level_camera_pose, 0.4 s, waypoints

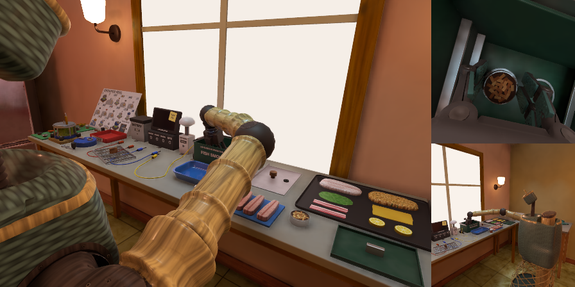R 24 447 1205, 19 94 29, 82 0 -57, 66. Camera 1335, 1 31 95, 100 -3 0
R506612551519594529582500443066

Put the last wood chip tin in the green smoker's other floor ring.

R506610551519594529582500443066
